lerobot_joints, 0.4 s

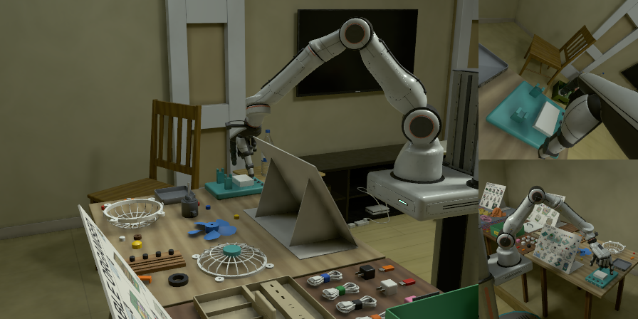R joints 36 31 101 -67 43 80, 518 -460 98, -6 -2 -100, 9 -100 2, 99, tips 21 -15 175, 22 148 176, 9 62 106, -14 57 94, -30 55 85. Torso joints 583. Base. Camera 1102 1332 631, -29 -92 -26, -95 31 -1
{"j1.pos": 36.2, "j2.pos": 31.1, "j3.pos": 101.3, "j4.pos": -67.4, "j5.pos": 42.6, "j6.pos": 80.0, "grip.pos": 73, "thumb_x.pos": 21.0, "thumb_y.pos": -15.4, "thumb_z.pos": 174.9, "index_x.pos": 21.5, "index_y.pos": 148.1, "index_z.pos": 175.8, "middle_x.pos": 9.1, "middle_y.pos": 61.9, "middle_z.pos": 105.7, "ring_x.pos": -14.1, "ring_y.pos": 56.8, "ring_z.pos": 93.8, "little_x.pos": -30.2, "little_y.pos": 55.1, "little_z.pos": 84.8, "t1.pos": 583.4, "forward.pos": 0.0, "left.pos": 0.0, "turn_left.pos": 0.0}

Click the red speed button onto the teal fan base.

{"j1.pos": 36.2, "j2.pos": 30.1, "j3.pos": 101.0, "j4.pos": -66.1, "j5.pos": 43.6, "j6.pos": 77.7, "grip.pos": 73, "thumb_x.pos": 21.0, "thumb_y.pos": -15.5, "thumb_z.pos": 174.8, "index_x.pos": 21.5, "index_y.pos": 148.2, "index_z.pos": 175.8, "middle_x.pos": 9.1, "middle_y.pos": 61.8, "middle_z.pos": 105.5, "ring_x.pos": -14.2, "ring_y.pos": 56.7, "ring_z.pos": 93.7, "little_x.pos": -29.8, "little_y.pos": 55.0, "little_z.pos": 84.9, "t1.pos": 583.4, "forward.pos": 0.2, "left.pos": 0.1, "turn_left.pos": 0.0}
